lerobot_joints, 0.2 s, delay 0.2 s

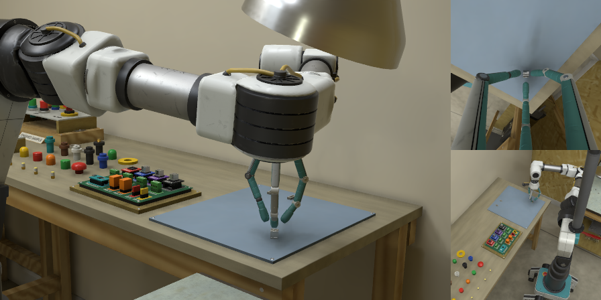R joints 128 103 -118 117 -95 96 -64, 340 -462 40, 0 0 -100, -18 -98 0, 26, tips 0 -20 200, 17 10 199, -17 10 200. Torso joints 281. Base. Camera -681 -868 418, 87 44 -22, 45 -89 2
{"j1.pos": 127.5, "j2.pos": 102.9, "j3.pos": -118.0, "j4.pos": 116.8, "j5.pos": -94.8, "j6.pos": 96.2, "j7.pos": -64.3, "grip.pos": 15, "thumb_x.pos": 0.0, "thumb_y.pos": -19.9, "thumb_z.pos": 199.9, "index_x.pos": 16.6, "index_y.pos": 9.7, "index_z.pos": 199.2, "middle_x.pos": -16.7, "middle_y.pos": 9.6, "middle_z.pos": 199.8, "t1.pos": 281.1, "forward.pos": 0.0, "left.pos": 0.0, "turn_left.pos": 0.0}

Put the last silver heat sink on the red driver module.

{"j1.pos": 125.4, "j2.pos": 103.0, "j3.pos": -119.9, "j4.pos": 116.5, "j5.pos": -96.2, "j6.pos": 92.4, "j7.pos": -64.2, "grip.pos": 15, "thumb_x.pos": 0.0, "thumb_y.pos": -19.7, "thumb_z.pos": 199.9, "index_x.pos": 16.0, "index_y.pos": 9.1, "index_z.pos": 199.3, "middle_x.pos": -16.2, "middle_y.pos": 9.6, "middle_z.pos": 199.7, "t1.pos": 281.1, "forward.pos": 0.0, "left.pos": 0.1, "turn_left.pos": 0.0}
